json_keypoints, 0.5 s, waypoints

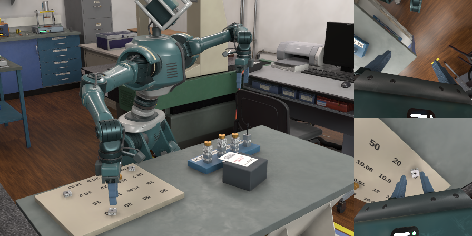R 259 -757 70, 0 0 -100, 46 -89 -1, 36. L 381 169 210, 0 0 -100, 0 100 0, 110. Base. Camera 879 -1665 678, -39 86 -32, 91 41 -1
{"right": {"points": [259.4, -757.2, 190.1, 246.2, -731.9, 70.3, 271.7, -781.6, 70.0]}, "left": {"points": [380.9, 168.8, 329.6, 380.9, 233.8, 209.6, 381.1, 103.8, 209.6]}, "base": [0.0, 0.0, 0.000]}

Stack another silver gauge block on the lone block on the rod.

{"right": {"points": [258.3, -764.5, 182.6, 244.5, -738.9, 62.8, 269.1, -789.1, 62.3]}, "left": {"points": [380.9, 168.9, 329.6, 380.8, 233.9, 209.6, 381.1, 103.9, 209.6]}, "base": [-0.1, -0.1, 0.000]}
